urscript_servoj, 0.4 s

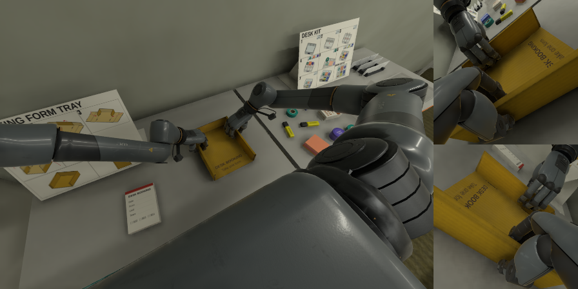R joints 27 81 -61 87 -49 53 78, 445 -313 21, 1 1 -100, 7 100 1, 3, tips 16 39 121, 25 58 123, 6 60 123, -14 62 120. L joints 91 28 -118 101 49 -10 40, 447 -124 29, 3 -1 -100, -10 99 -1, 4, tips 16 -39 121, 25 -58 123, 6 -60 123, -14 -63 120. Torso joints 726. Base. Head -28 58. Camera 106 -32 617, 47 -25 -85, -47 -88 0
servoj([0.4733, 1.4098, -1.0582, 1.5111, -0.8553, 0.9326, 1.3614]) # right
rq_move(247) # right
set_thumb([0.016, 0.039, 0.121]) # right
set_index([0.025, 0.058, 0.123]) # right
set_middle([0.006, 0.060, 0.123]) # right
set_ring([-0.014, 0.062, 0.120]) # right
servoj([1.5807, 0.4965, -2.0633, 1.7690, 0.8517, -0.1676, 0.7008]) # left
rq_move(245) # left
set_thumb([0.016, -0.039, 0.121]) # left
set_index([0.025, -0.058, 0.123]) # left
set_middle([0.006, -0.060, 0.123]) # left
set_ring([-0.014, -0.063, 0.120]) # left
set_torso([0.726])
set_base([0.000, 0.000, 0.0000])
set_head([-0.4894, 1.0112])

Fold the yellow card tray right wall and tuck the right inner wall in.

servoj([0.4724, 1.4009, -1.0669, 1.5035, -0.8632, 0.9298, 1.3635]) # right
rq_move(239) # right
set_thumb([0.016, 0.038, 0.121]) # right
set_index([0.025, 0.059, 0.123]) # right
set_middle([0.006, 0.061, 0.123]) # right
set_ring([-0.014, 0.063, 0.120]) # right
servoj([1.5780, 0.4955, -2.0632, 1.7720, 0.8538, -0.1773, 0.7058]) # left
rq_move(238) # left
set_thumb([0.016, -0.037, 0.122]) # left
set_index([0.025, -0.059, 0.123]) # left
set_middle([0.006, -0.061, 0.123]) # left
set_ring([-0.014, -0.064, 0.121]) # left
set_base([0.000, 0.000, 0.0010])
